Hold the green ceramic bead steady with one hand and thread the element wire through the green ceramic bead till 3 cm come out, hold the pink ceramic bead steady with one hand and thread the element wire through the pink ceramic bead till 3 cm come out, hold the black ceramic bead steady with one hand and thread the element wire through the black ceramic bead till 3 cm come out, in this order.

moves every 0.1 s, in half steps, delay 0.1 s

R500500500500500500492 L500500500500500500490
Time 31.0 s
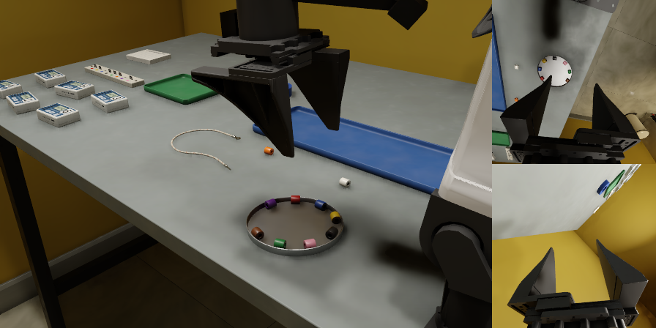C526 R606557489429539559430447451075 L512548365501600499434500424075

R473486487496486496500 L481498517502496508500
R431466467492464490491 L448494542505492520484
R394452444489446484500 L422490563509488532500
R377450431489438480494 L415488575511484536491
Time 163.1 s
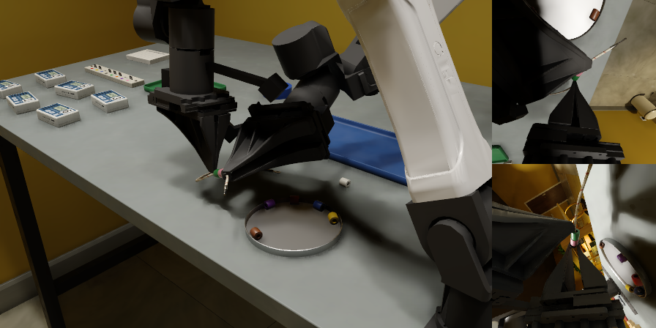C526 R489566388450523417529595508011 L484573400489599493427487433000

hold
hold
hold
hold
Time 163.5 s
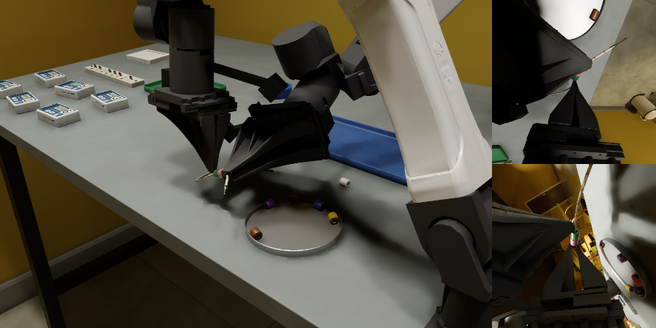C526 R489566388450523417529595508011 L484573400489599493427487433000

hold
hold
hold
hold
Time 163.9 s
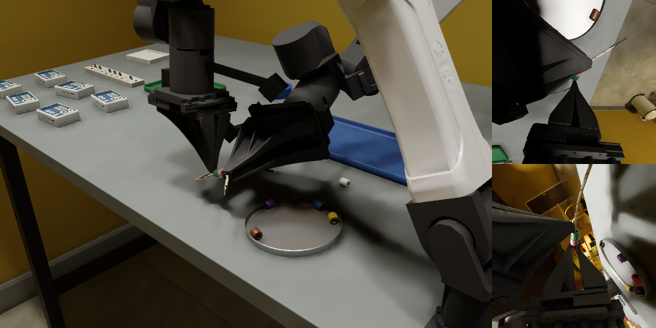C526 R489566388450523417529595508011 L484573400489599493427487433000

hold
hold
hold
hold
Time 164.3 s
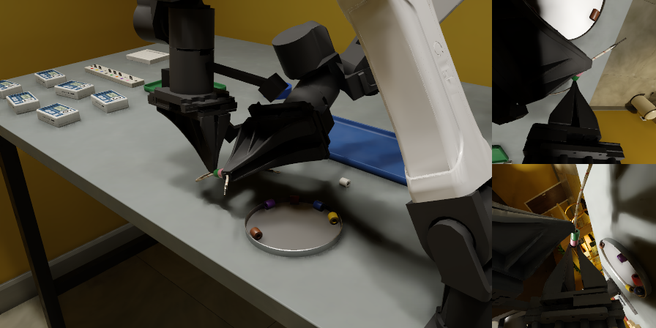C526 R489566388450523417529595508011 L484573400489599493427487433000

hold
hold
hold
hold
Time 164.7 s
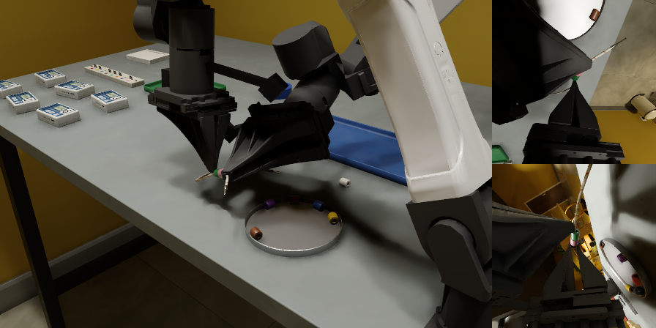C526 R489566388450523417529595508011 L484573400489599493427487433000

hold
hold
hold
hold
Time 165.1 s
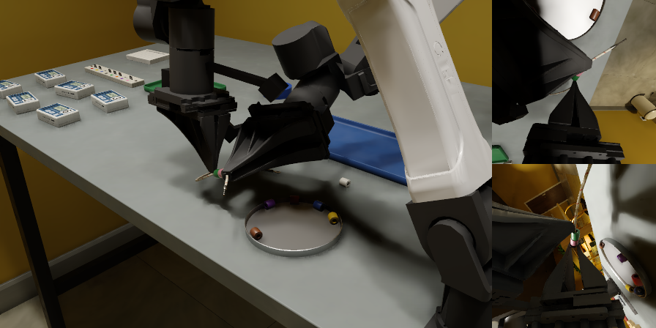C526 R489566388450523417529595508011 L484573400489599493427487433000

hold
hold
hold
hold
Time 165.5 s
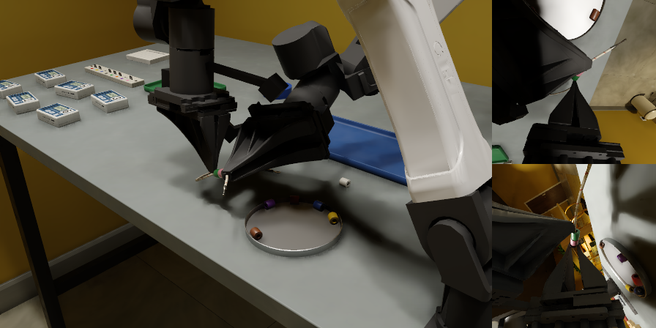C526 R489566388450523417529595508011 L484573400489599493427487433000

hold
hold
hold
hold
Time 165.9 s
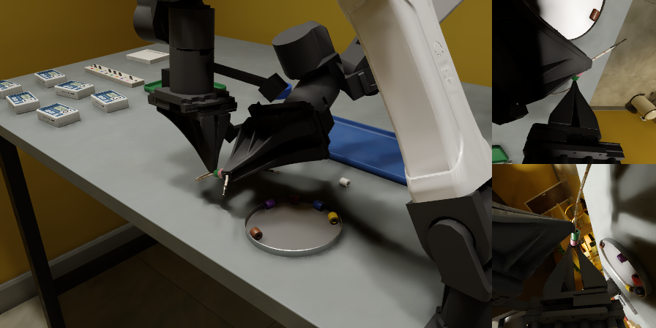C526 R489566388450523417529595508011 L484573400489599493427487433000

hold
hold
hold
hold
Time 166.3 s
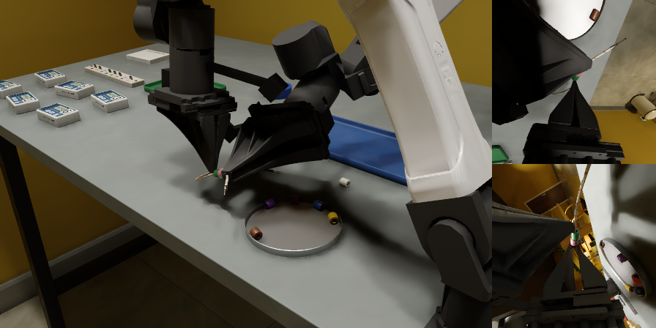C526 R489566388450523417529595508011 L484573400489599493427487433000

hold
hold
hold
hold
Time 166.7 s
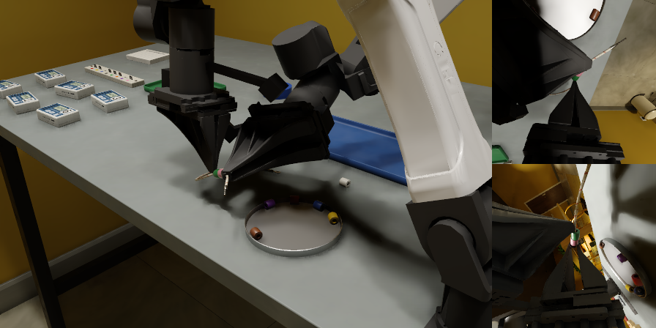C526 R489566388450523417529595508011 L484573400489599493427487433000

hold
hold
hold
hold
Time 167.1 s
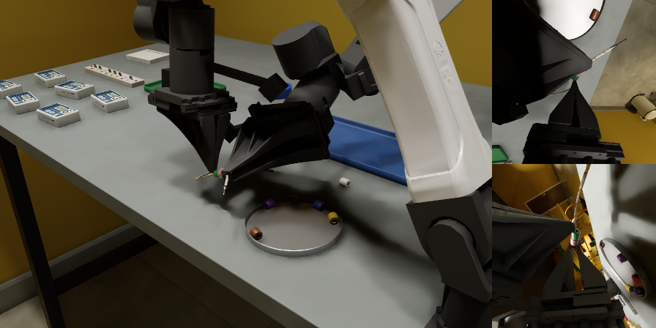C526 R489566388450523417529595508011 L484573400489599493427487433000

hold
hold
hold
hold
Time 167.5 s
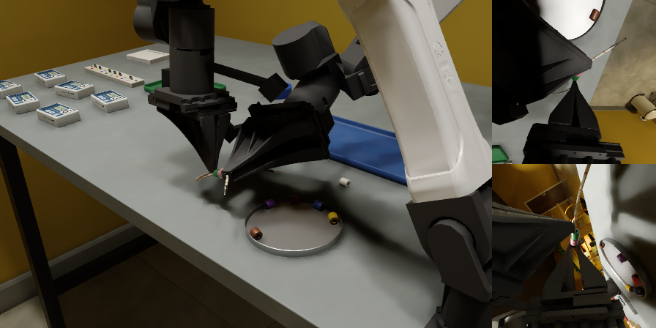C526 R489566388450523417529595508011 L484573400489599493427487433000

hold
hold
hold
hold
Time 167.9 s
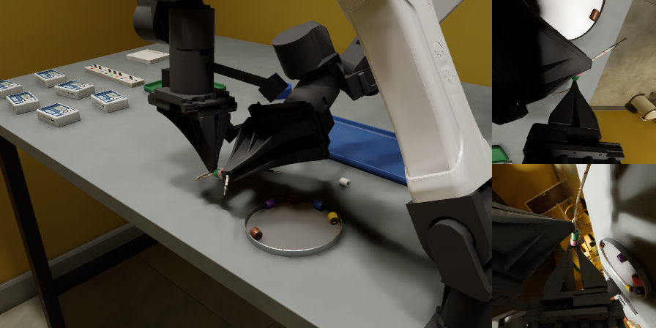C526 R489566388450523417529595508011 L484573400489599493427487433000

hold
hold
hold
hold
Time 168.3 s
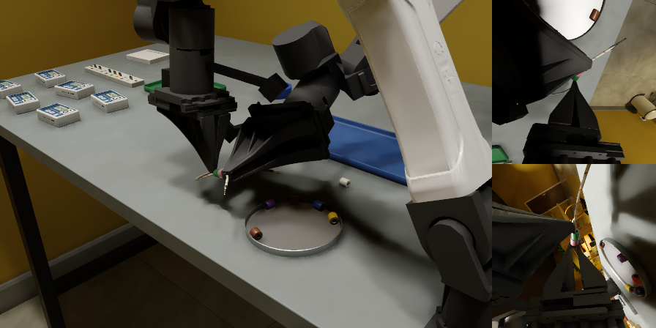C526 R489566388450523417529595508011 L484573400489599493427487433000

hold
hold
hold
hold
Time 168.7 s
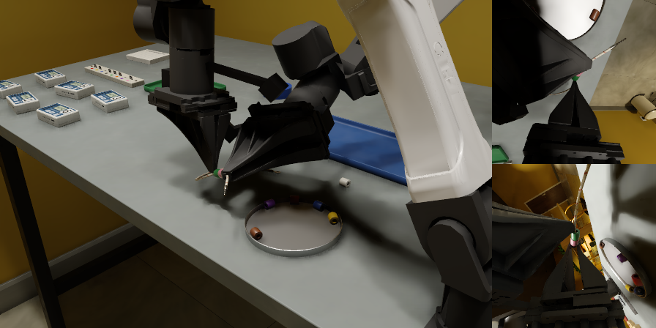C526 R489566388450523417529595508011 L484573400489599493427487433000

hold
hold
hold
hold
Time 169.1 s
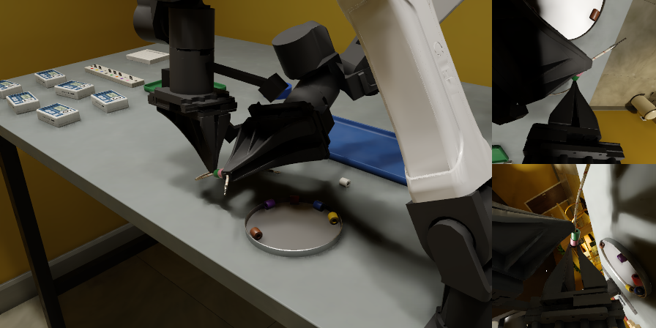C526 R489566388450523417529595508011 L484573400489599493427487433000

hold
hold
hold
hold
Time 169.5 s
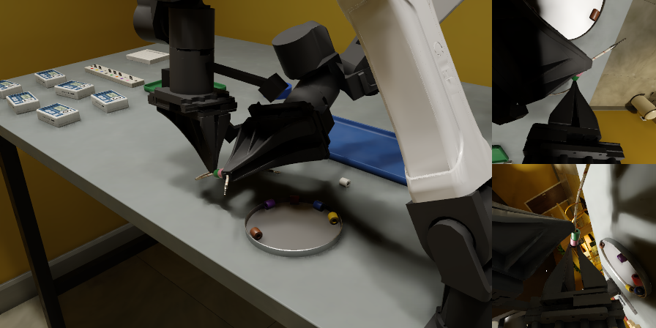C526 R489566388450523417529595508011 L484573400489599493427487433000

hold
hold
hold
R498498500500500500506
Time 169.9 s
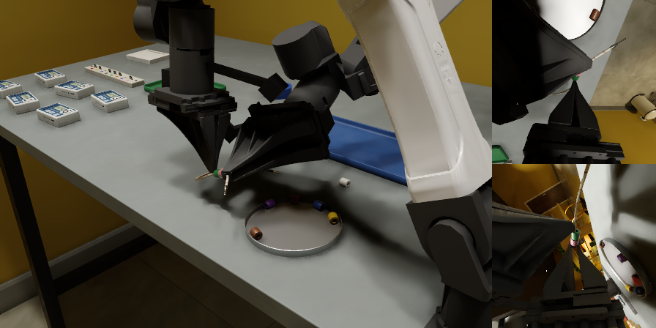C526 R489566388450523417529595508011 L484573400489599493427487433000

R498498498500500500512 L506498494
hold
R496496504
R500492508500500502500
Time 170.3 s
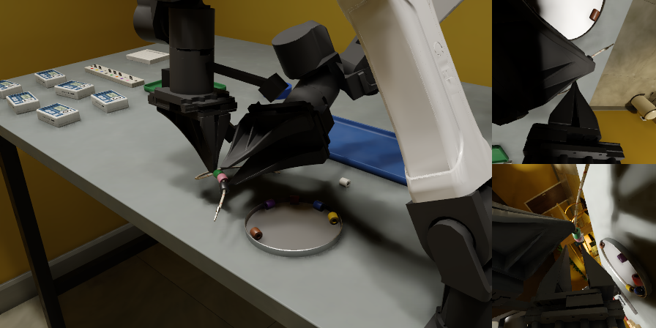C526 R489566388450523416529595508023 L484573400489599493427487433000

R504488512500500504500
R511484518 L506502496
R515480523 L506508500498500498500
R521470533 L502510504
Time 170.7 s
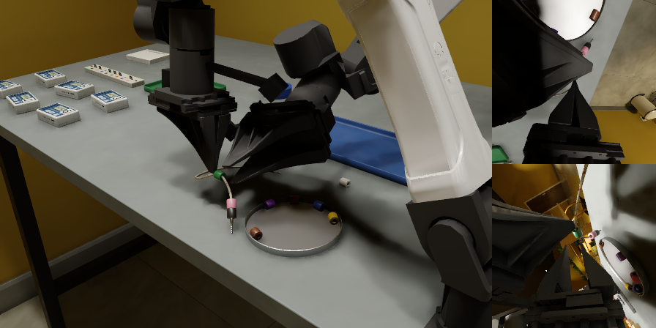C526 R490566389450523417529595509023 L485574400489599493427487433000

R526460541500500500503 L498512508
R536458545 L496516512
R544462544498500502505 L495520516
R552474542 L495524516
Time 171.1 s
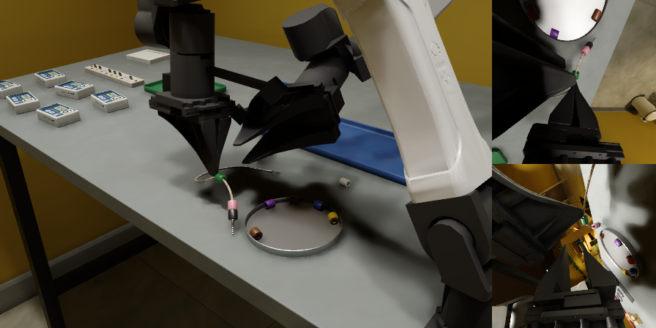C526 R494561396450523417529595509026 L485575401490599492427487433000

R554480542500500502503 L497524516
R554482542 L497524518
R554480542500500502504 L497522518
R550478540 L497520516
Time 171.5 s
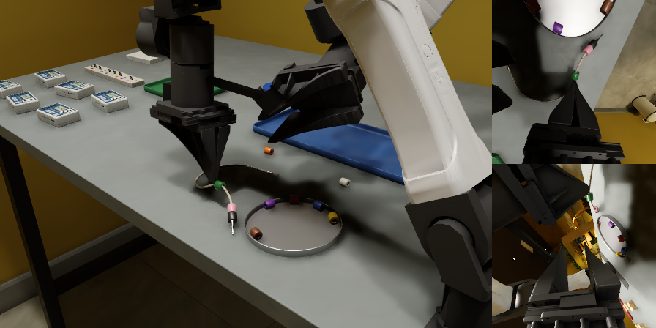C526 R503557403449522417529595508033 L484579403490599492427487433000

R545480536 L494518512
R533484529 L496514510
R523488519
R512492510 L498504506
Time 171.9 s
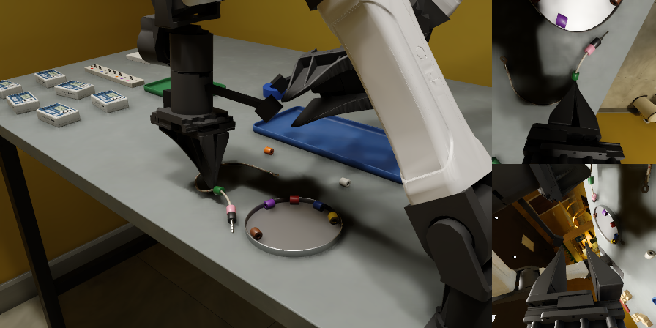C526 R510555409449522417528596508037 L484582405490599492427487433000

L498504506
hold
R502494504 L500502504
hold
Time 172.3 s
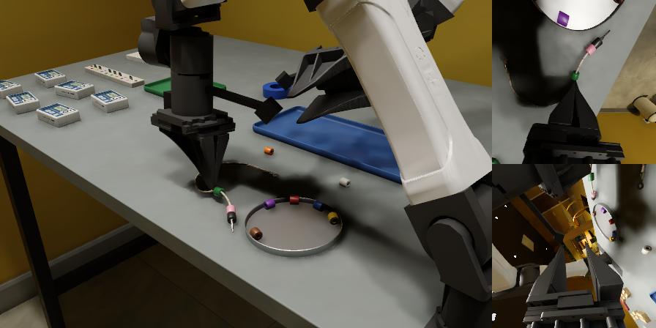C526 R511555410449522417529595508037 L484583406490599492427487433000

hold
hold
hold
hold
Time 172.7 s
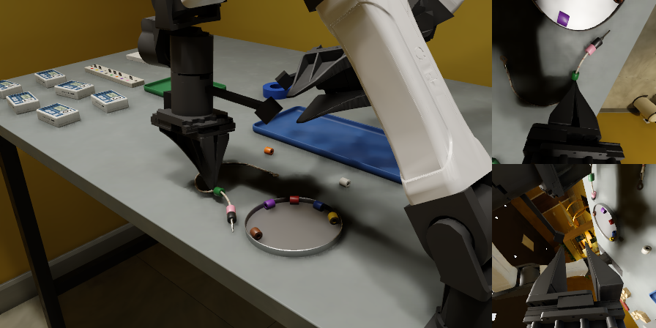C526 R511554410449522417529596508037 L484583406490599492427487433000

hold
hold
hold
hold
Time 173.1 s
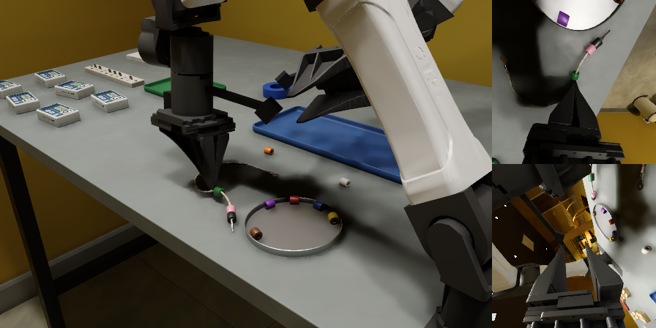C526 R511555410449522417529596508037 L484583406490599492427487433000

hold
hold
hold
hold
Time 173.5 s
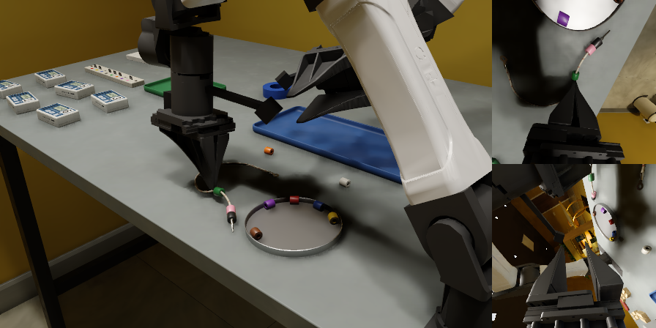C526 R511555410449522417529596508037 L484583406490599492427487433000

hold
hold
hold
hold
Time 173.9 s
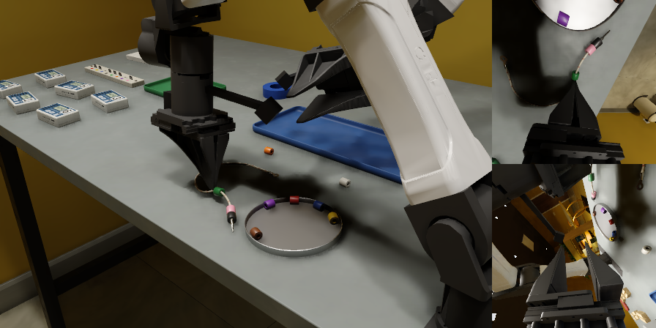C526 R511555410449522417529596508037 L484583406490599492427487433000

hold
hold
hold
hold
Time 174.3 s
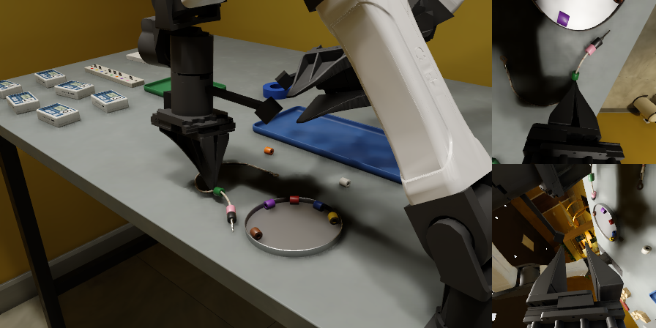C526 R511555410449522417529596508037 L484583406490599492427487433000

hold
hold
hold
hold
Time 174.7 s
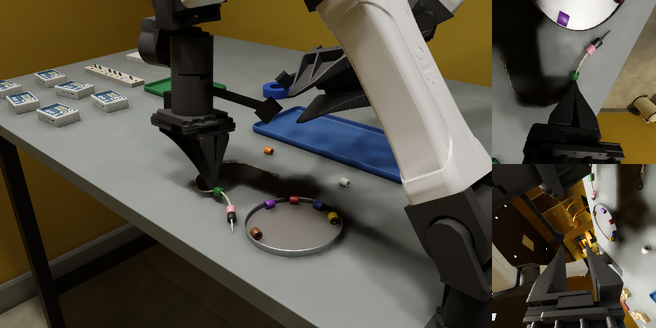C526 R511555410449522417529596508037 L484583406490599492427487433000

hold
hold
hold
hold
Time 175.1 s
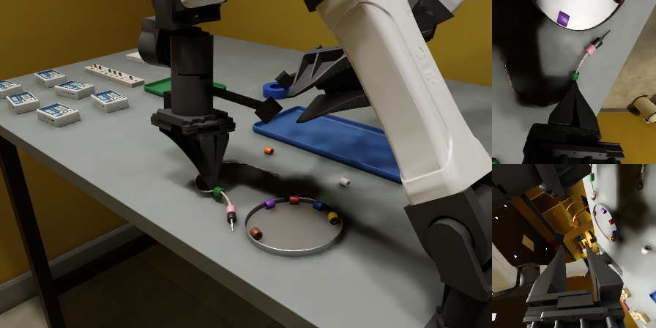C526 R511555410449522417529596508037 L484583406490599492427487433000

hold
hold
hold
hold
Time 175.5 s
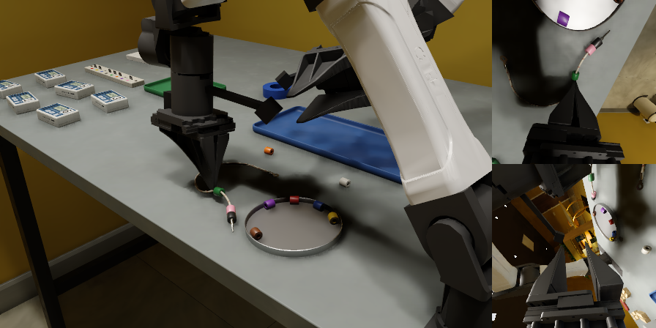C526 R511555410449522417529596508037 L484583406490599492427487433000

hold
hold
hold
hold
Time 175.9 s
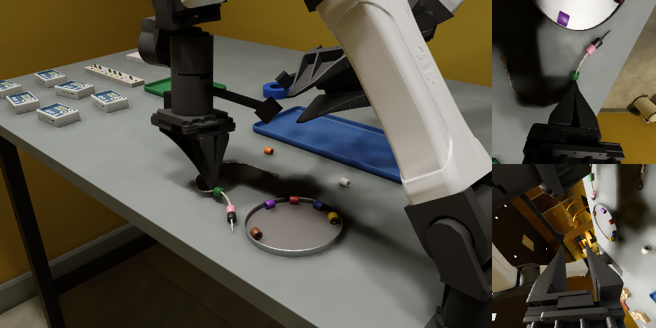C526 R511555410449522417529596508037 L484583406490599492427487433000

hold
hold
hold
hold
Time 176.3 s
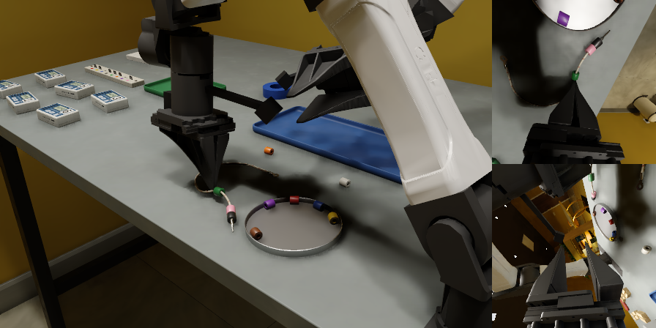C526 R511555410449522417529596508037 L484583406490599492427487433000

hold
hold
hold
hold
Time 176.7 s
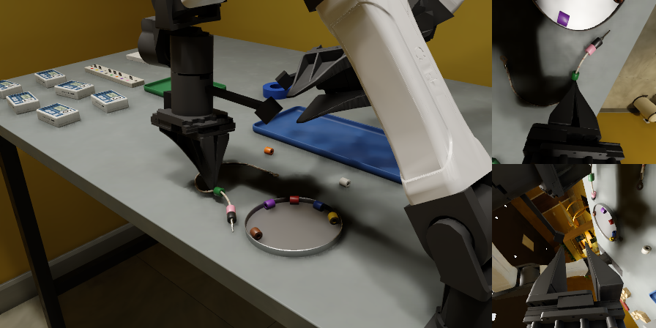C526 R511555410449522417529596508037 L484583406490599492427487433000

hold
hold
hold
hold
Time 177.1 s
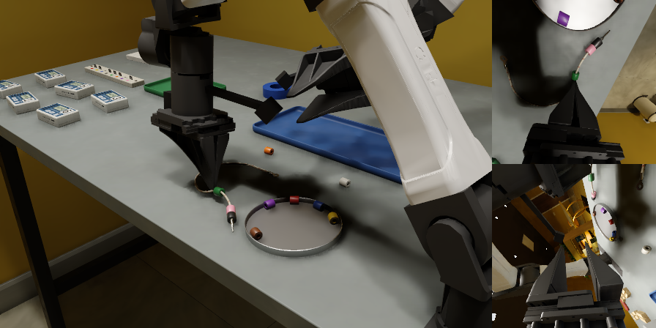C526 R511555410449522417529596508037 L484583406490599492427487433000

hold
hold
hold
hold
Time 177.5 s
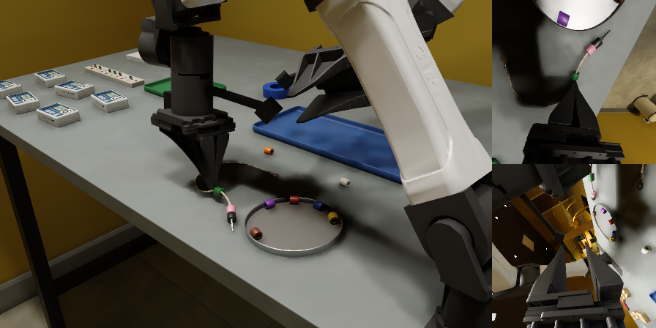C526 R511555410449522417529596508037 L484583406490599492427487433000

hold
hold
hold
hold
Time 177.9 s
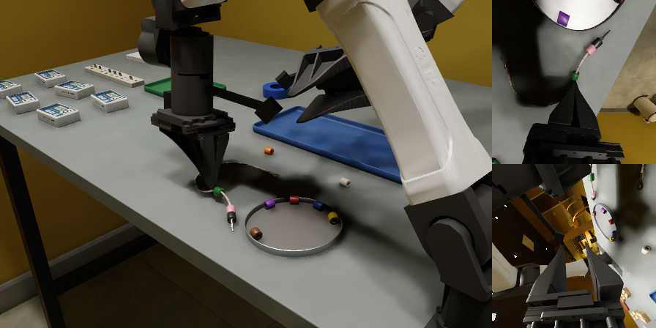C526 R511555410449522417529596508037 L484583406490599492427487433000

hold
hold
hold
hold
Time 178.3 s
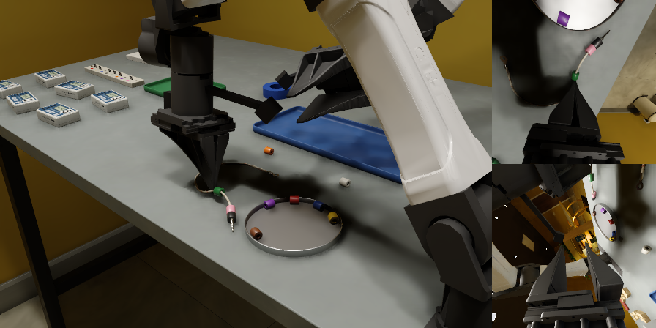C526 R511555410449522417529596508037 L484583406490599492427487433000

hold
hold
hold
hold
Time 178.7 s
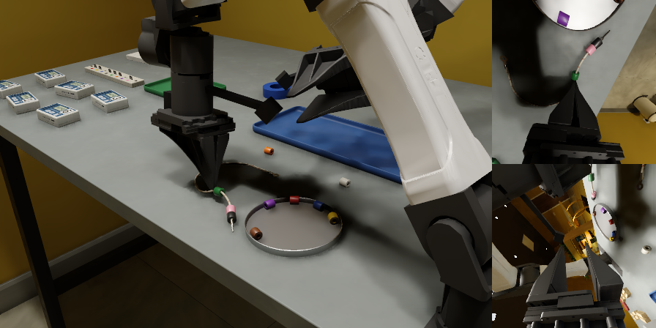C526 R511555410449522417529596508037 L484583406490599492427487433000

hold
hold
hold
hold
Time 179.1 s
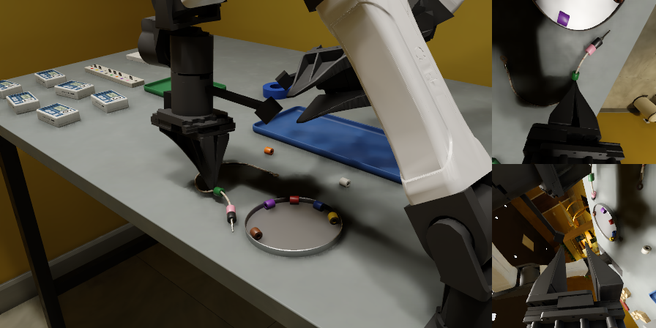C526 R511555410449522417529596508037 L484583406490599492427487433000

hold
hold
hold
hold
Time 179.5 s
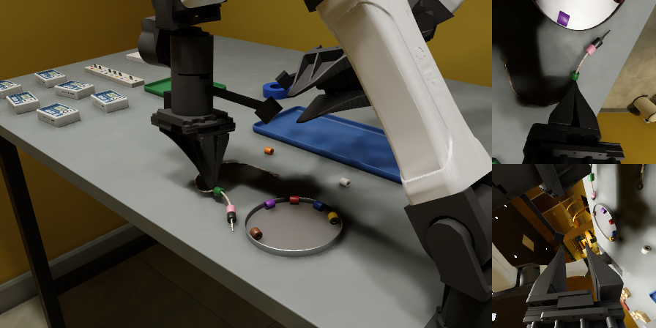C526 R511555410449522417529596508037 L484583406490599492427487433000

hold
hold
hold
hold
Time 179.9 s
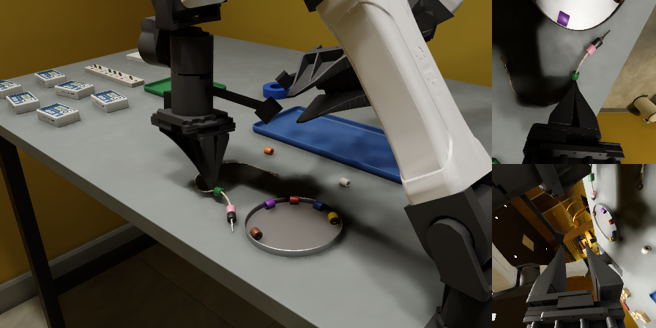C526 R511555410449522417529596508037 L484583406490599492427487433000

hold
hold
hold
hold
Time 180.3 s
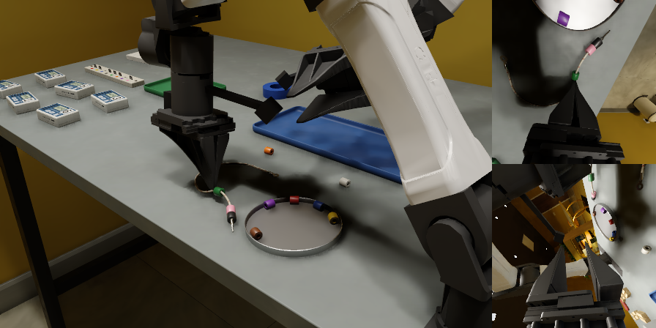C526 R511555410449522417529596508037 L484583406490599492427487433000

hold
hold
hold
hold
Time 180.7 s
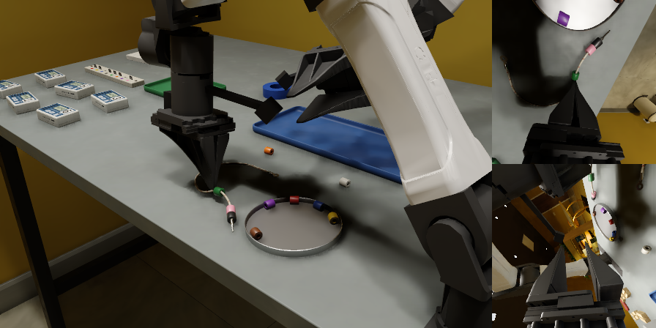C526 R511555410449522417529596508037 L484583406490599492427487433000

hold
hold
hold
hold
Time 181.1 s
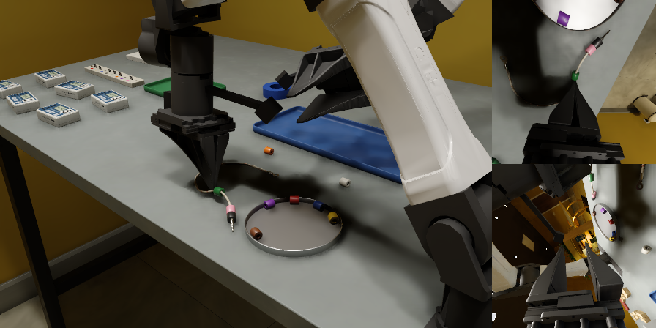C526 R511555410449522417529596508037 L484583406490599492427487433000

hold
hold
hold
hold
